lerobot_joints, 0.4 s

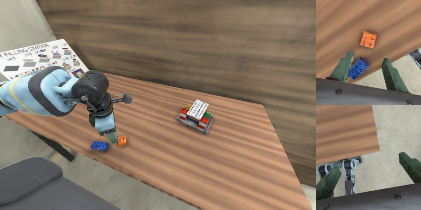R joints 134 78 -75 131 -72 107 -125, 362 -350 201, 1 0 -100, 0 -100 0, 110. L joints 116 67 -79 133 -89 95 19, 391 278 85, 0 0 -100, -73 -68 0, 53. Torso joints 308. Base. Head 21 42. Camera 223 30 455, 69 27 -67, 36 -93 0
{"right_j1.pos": 134.4, "right_j2.pos": 78.3, "right_j3.pos": -75.3, "right_j4.pos": 130.6, "right_j5.pos": -71.6, "right_j6.pos": 107.5, "right_j7.pos": -124.7, "right_grip.pos": 100, "left_j1.pos": 116.0, "left_j2.pos": 66.6, "left_j3.pos": -79.1, "left_j4.pos": 132.8, "left_j5.pos": -89.3, "left_j6.pos": 95.0, "left_j7.pos": 18.9, "left_grip.pos": 49, "t1.pos": 307.7, "forward.pos": 0.0, "left.pos": 0.0, "turn_left.pos": 0.0, "pan.pos": 21.1, "tilt.pos": 42.0}

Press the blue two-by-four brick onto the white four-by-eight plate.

{"right_j1.pos": 134.4, "right_j2.pos": 78.3, "right_j3.pos": -75.3, "right_j4.pos": 130.5, "right_j5.pos": -71.6, "right_j6.pos": 107.5, "right_j7.pos": -124.7, "right_grip.pos": 100, "left_j1.pos": 110.7, "left_j2.pos": 79.7, "left_j3.pos": -79.8, "left_j4.pos": 137.2, "left_j5.pos": -93.3, "left_j6.pos": 90.5, "left_j7.pos": -15.1, "left_grip.pos": 49, "t1.pos": 307.7, "forward.pos": 0.1, "left.pos": 0.1, "turn_left.pos": 0.0, "pan.pos": 21.0, "tilt.pos": 42.0}
